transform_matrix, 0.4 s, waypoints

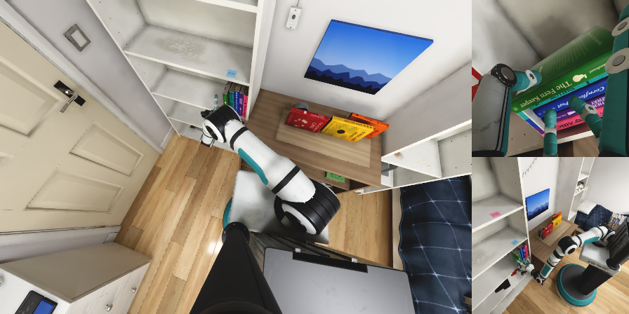R 632 383 60, 98 -17 -12, -17 -99 1, 50, tips 0 -32 147, 107 -35 134, 20 27 146, -20 27 147, -103 -33 137. Base. Camera -3 199 904, 36 5 -93, 16 -99 0
matrix: 0.123 -0.166 0.979 0.632 -0.009 -0.986 -0.166 0.383 0.992 0.012 -0.123 0.060; gripper: 0.050; thumb: 0.000 -0.032 0.147; index: 0.107 -0.035 0.134; middle: 0.020 0.027 0.146; ring: -0.020 0.027 0.147; little: -0.103 -0.033 0.137
base: 0.000 0.000 0.000

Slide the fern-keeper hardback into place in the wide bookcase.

matrix: 0.160 -0.132 0.978 0.653 -0.020 -0.991 -0.130 0.403 0.987 0.002 -0.162 0.043; thumb: 0.000 -0.033 0.147; index: 0.112 -0.036 0.129; ring: -0.019 0.027 0.147; little: -0.112 -0.037 0.130
